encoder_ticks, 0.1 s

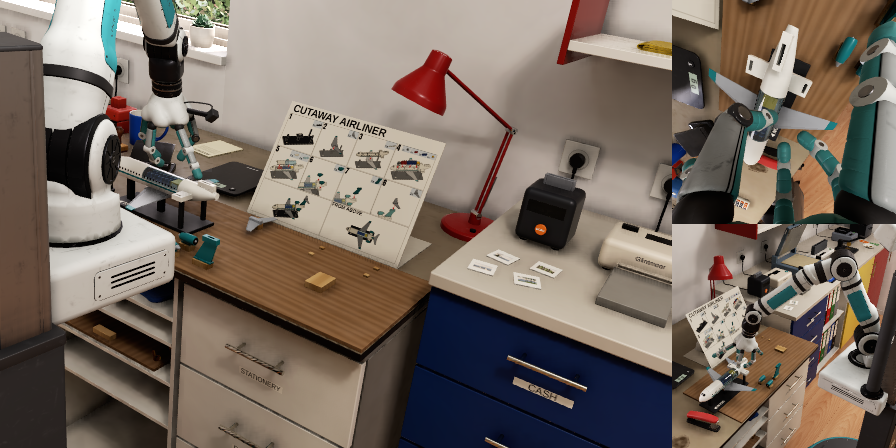R joints -35 21 111 0 37 -117, 505 310 177, 17 11 -98, -87 48 -9, 35, tips 0 -25 147, 113 -36 129, 15 20 146, -15 21 147, -113 -37 129. Torso joints 620. Base. Camera -449 -786 661, 77 51 -39, 60 -79 13
1652,2283,3310,2047,2465,720,35,0,-25,147,113,-36,129,15,20,146,-15,21,147,-113,-37,129,620,0,0,2048

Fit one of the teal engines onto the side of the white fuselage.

1659,2223,3393,2045,2387,873,35,0,-26,147,113,-36,129,15,20,146,-15,21,147,-113,-37,129,620,0,0,2048
